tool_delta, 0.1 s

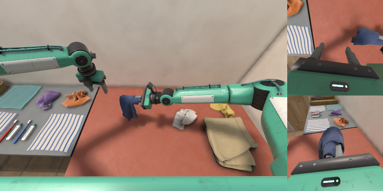R -66 519 429, -90 38 22, 17 -16 97, 4. L -232 424 416, 2 99 10, 98 0 -19, 69. Base. Head 0 48. Camera 1569, 0 75 67, 100 0 0

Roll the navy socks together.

R500500501500500508496 L500500500 B500500500 E500500
